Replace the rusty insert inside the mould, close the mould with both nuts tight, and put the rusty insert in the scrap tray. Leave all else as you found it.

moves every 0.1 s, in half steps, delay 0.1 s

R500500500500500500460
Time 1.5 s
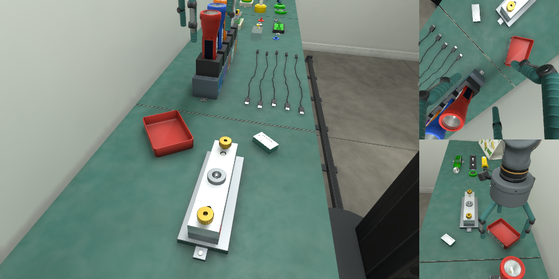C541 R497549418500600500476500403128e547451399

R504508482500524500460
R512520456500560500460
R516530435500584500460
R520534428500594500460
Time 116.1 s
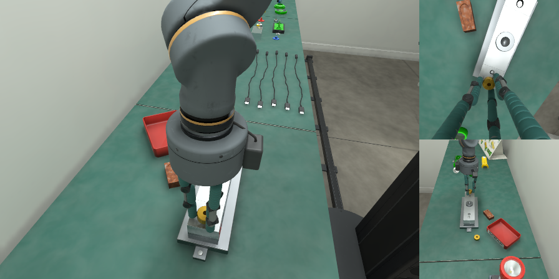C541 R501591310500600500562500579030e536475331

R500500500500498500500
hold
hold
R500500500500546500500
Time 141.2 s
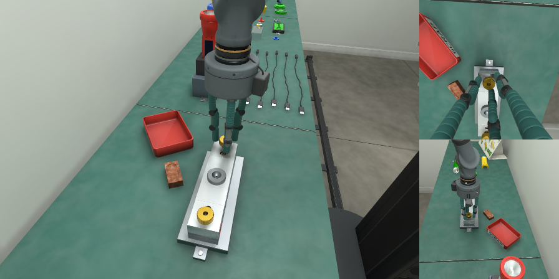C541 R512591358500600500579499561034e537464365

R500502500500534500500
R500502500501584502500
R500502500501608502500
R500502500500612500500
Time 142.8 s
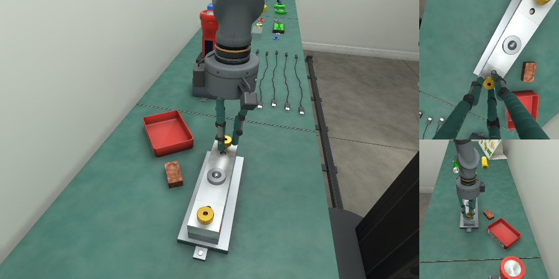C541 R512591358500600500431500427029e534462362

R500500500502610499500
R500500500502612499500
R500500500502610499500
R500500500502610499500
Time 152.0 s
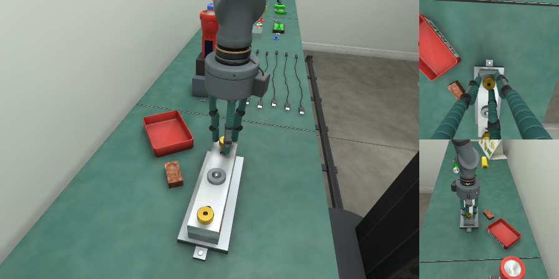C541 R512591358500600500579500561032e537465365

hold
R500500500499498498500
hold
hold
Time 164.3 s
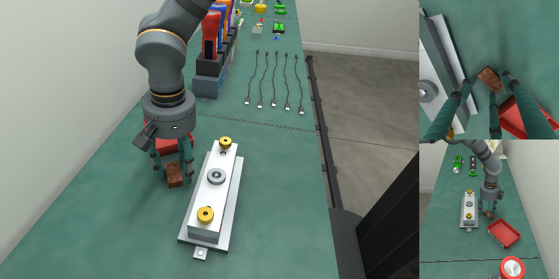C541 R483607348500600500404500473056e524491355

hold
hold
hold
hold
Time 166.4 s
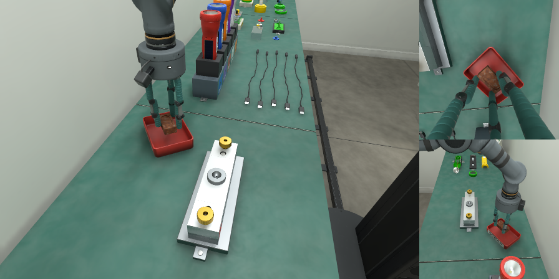C541 R476595383500600500408500461049e525488379

hold
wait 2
R501516502
R499536503
R499544503
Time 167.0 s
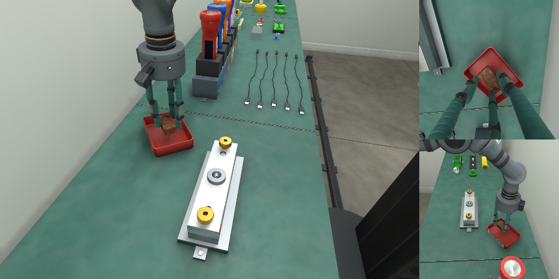C541 R476597383500600500408500461049e524492379

R498538501
R500528500
R500518500
R498508501
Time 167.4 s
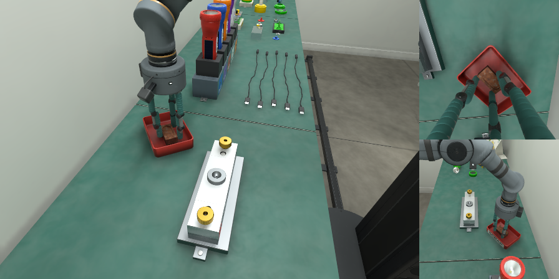C541 R476605384500600500408500461049e524498379

hold
hold
R500504500500500500510
R500504500500500500509
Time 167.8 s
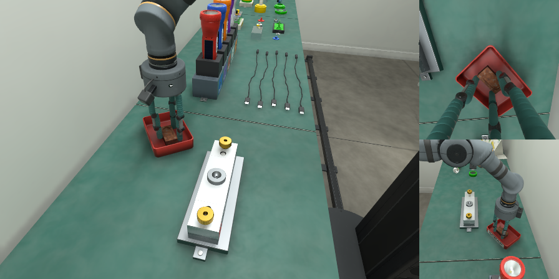C541 R476606384500600500408500461050e524499379

hold
hold
hold
hold
R500474500
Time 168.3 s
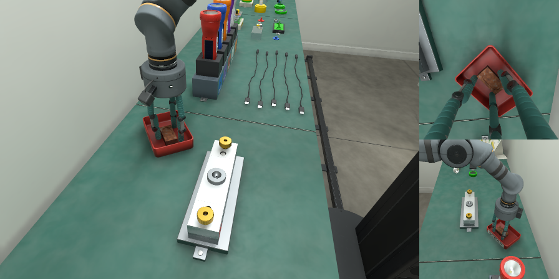C541 R476606384500600500408500461058e524499379

R500446500500500500540
R506428500500500500540
R516422499499500498540
R524418496499500498540
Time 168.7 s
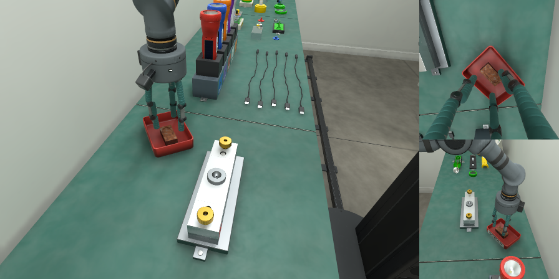C541 R477592384499600500408499461069e525484379

R532422495499500498540
R530436496501500497533
R523456499
R510478499499500498500
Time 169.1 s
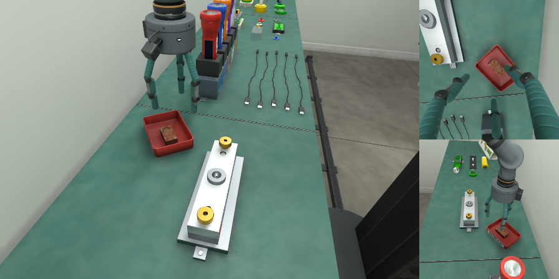C541 R483578383500600500408500461104e530469379

hold
R502500499
hold
hold
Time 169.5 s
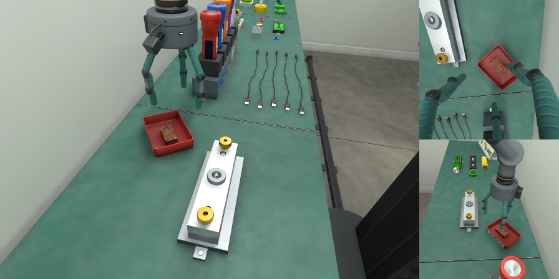C541 R483577383500600500408500462110e530468379

hold
hold
hold
hold
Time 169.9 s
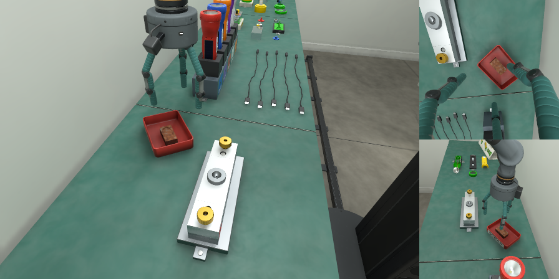C541 R483577383500600500408500461110e530469379

hold
hold
hold
hold
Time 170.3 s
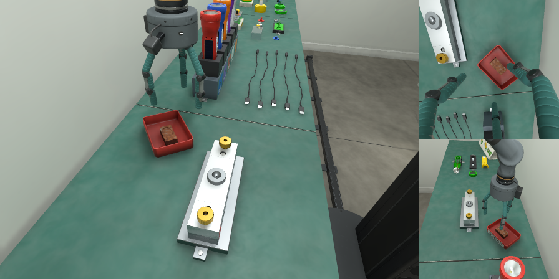C541 R483577383500600500408500461110e530469379

done
